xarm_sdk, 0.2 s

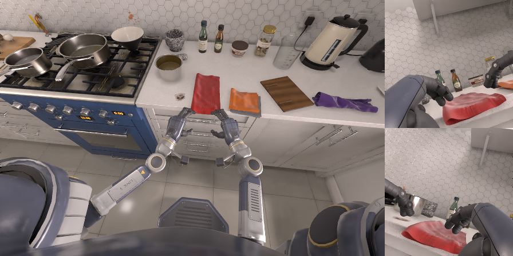R 474 -51 443, 64 52 -56, 64 3 77, 69, tips 15 5 125, 24 88 125, 7 89 125, -10 40 66, -22 39 60. L 471 48 443, 69 -47 -55, -63 -3 -77, 69, tips 15 -5 124, 24 -88 125, 7 -88 125, -10 -40 66, -21 -39 59. Base. Head 6 57. Camera 100 7 970, 54 5 -84, 10 -100 0
right.set_servo_cartesian([474.5, -50.6, 443.1, 125.9, -18.3, 116.3])
right.set_gripper_position(609)
right.move_thumb(14.6, 4.7, 124.6)
right.move_index(23.7, 88.2, 125.2)
right.move_middle(6.6, 88.8, 125.5)
right.move_ring(-9.6, 39.7, 65.7)
right.move_little(-21.6, 38.7, 59.8)
left.set_servo_cartesian([471.0, 47.7, 442.6, -125.5, -18.5, -111.8])
left.set_gripper_position(607)
left.move_thumb(14.5, -4.6, 124.4)
left.move_index(24.0, -87.8, 125.2)
left.move_middle(6.7, -88.4, 124.9)
left.move_ring(-9.8, -40.1, 66.2)
left.move_little(-21.4, -38.7, 59.4)
base.move(0.0, 0.0, 0.0)
head.move(5.6, 57.3)

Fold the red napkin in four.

right.set_servo_cartesian([491.4, -48.9, 436.8, 121.4, -16.7, 117.6])
right.set_gripper_position(517)
right.move_thumb(15.1, 10.8, 124.5)
right.move_index(23.2, 84.2, 125.2)
right.move_middle(6.6, 84.8, 125.0)
right.move_ring(-9.7, 40.2, 64.6)
right.move_little(-21.0, 39.3, 58.8)
left.set_servo_cartesian([489.4, 48.3, 435.9, -121.6, -16.8, -112.9])
left.set_gripper_position(508)
left.move_thumb(15.1, -10.3, 124.4)
left.move_index(23.5, -85.0, 125.2)
left.move_middle(6.7, -85.2, 124.9)
left.move_ring(-9.9, -40.8, 65.8)
left.move_little(-20.9, -38.9, 59.1)
base.move(0.1, -0.1, 0.0)
